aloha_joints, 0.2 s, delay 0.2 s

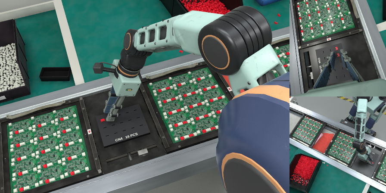R joints -36 47 1 84 33 46 87, 457 451 75, -12 40 -91, 96 30 0, 22. Torso joints 276. Base. Camera -141 300 898, 62 4 -78, -1 -100 -6
[-0.629, 0.813, 0.009, 1.465, 0.568, 0.801, 1.518, 0.16, 0.276, 0.000, 0.000, 0.000]

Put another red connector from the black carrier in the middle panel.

[-0.628, 0.829, 0.014, 1.468, 0.573, 0.783, 1.509, 0.10, 0.276, 0.000, 0.000, 0.000]
